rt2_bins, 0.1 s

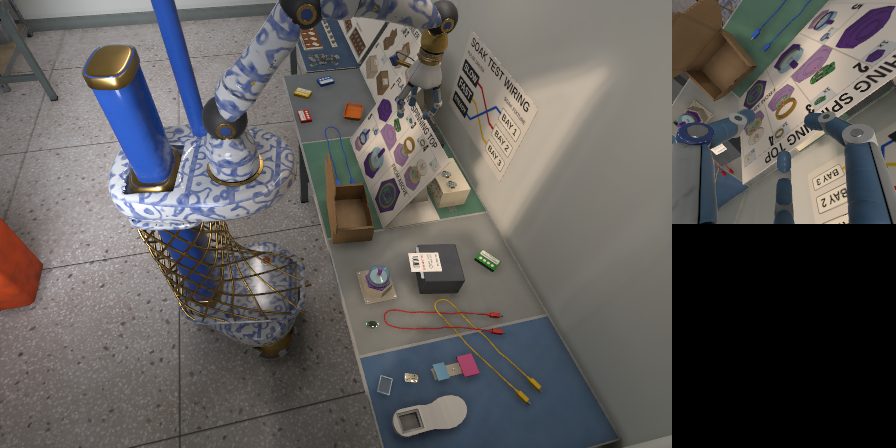R 567 76 1114, -6 -2 -100, 90 44 -6, 60, tips 0 -45 147, 30 17 147, -30 18 147. Base. Camera 269 -841 1808, 7 60 -80, 100 -6 4

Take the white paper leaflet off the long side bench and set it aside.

0 142 140 125 128 129 113 168 128 131 128 128 128 128 128 128 128 128 128 128
